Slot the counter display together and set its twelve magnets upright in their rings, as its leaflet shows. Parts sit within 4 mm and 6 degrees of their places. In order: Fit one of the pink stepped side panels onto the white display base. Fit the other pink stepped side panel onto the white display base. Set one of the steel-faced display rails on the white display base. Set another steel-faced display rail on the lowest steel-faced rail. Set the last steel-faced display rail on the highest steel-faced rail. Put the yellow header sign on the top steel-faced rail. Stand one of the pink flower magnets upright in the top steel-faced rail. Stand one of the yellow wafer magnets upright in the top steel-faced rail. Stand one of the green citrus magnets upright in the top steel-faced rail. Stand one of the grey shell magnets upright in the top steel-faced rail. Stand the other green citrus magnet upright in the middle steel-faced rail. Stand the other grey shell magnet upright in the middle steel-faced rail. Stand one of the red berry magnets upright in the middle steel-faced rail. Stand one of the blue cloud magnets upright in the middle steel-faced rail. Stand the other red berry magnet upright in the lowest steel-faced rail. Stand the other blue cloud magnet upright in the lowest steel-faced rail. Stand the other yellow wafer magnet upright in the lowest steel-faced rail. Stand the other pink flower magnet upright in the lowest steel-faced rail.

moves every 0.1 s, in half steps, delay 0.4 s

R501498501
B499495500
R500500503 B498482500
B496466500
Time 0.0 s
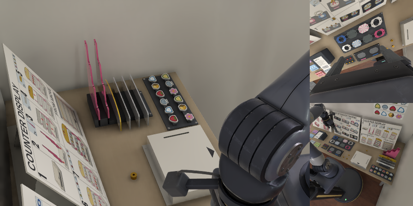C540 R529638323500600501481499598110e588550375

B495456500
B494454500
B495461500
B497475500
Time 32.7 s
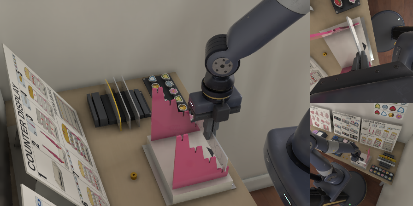C540 R537678422500600500595499532002e583549417

R499522501
R499512501
hold
R500502500
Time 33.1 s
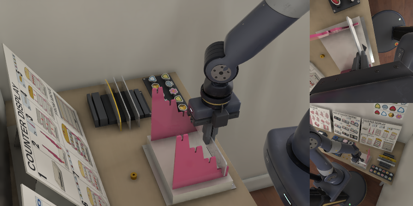C540 R537682423501600500595499532002e578551417

hold
R500502500500500500512
hold
hold
hold
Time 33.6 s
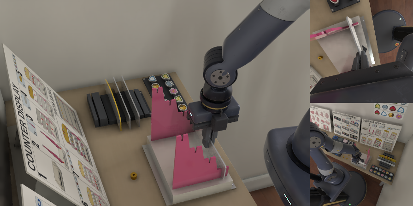C540 R537685423501600500595499532002e575551418

hold
hold
R500476500
R500450506
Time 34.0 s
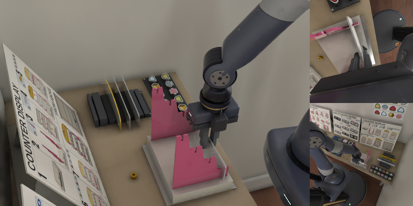C540 R537685423501600500595499532014e575552418

R497442532
R493452566
R489472592
R488490606
R488502611
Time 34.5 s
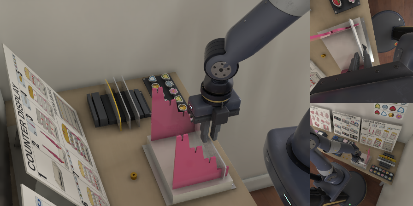C540 R537679424501600500595499532014e581550417

R485504608
R471504605
R453506594
R428510572
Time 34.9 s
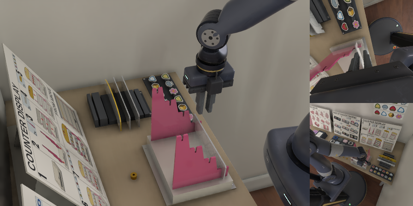C540 R535673443500600500595500532014e584549421

R409512548
R397512532
R394512524
R396512522
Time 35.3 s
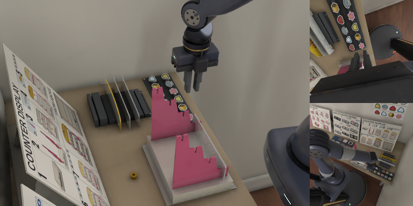C540 R527674464501600499595500532014e576553432

R397514521
R410520517
R429528514
R460532510
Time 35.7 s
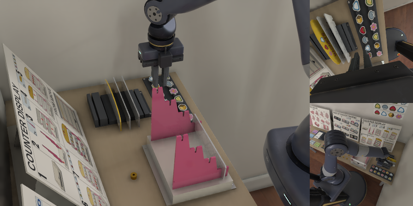C540 R505677472501600500595499532014e560562439

R487530504
R500516500
hold
hold
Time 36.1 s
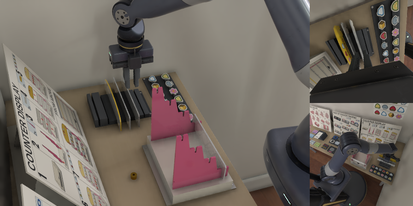C540 R487682475501600500595499532014e547572443

hold
hold
hold
R504498499
hold
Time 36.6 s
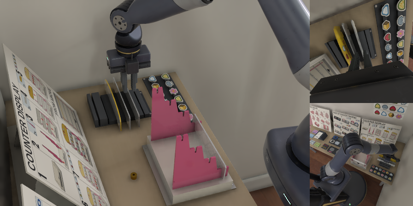C540 R486685476501600500595499532014e544575445

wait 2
R501522499
R503542497
R501546499
R501534499
R501518499
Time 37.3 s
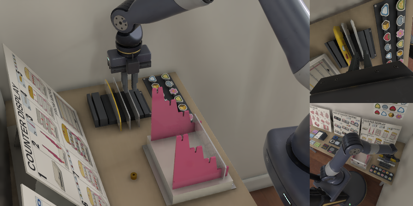C540 R486685476501600500595499532014e545575444

R501504499
hold
R501500501500500500486
hold
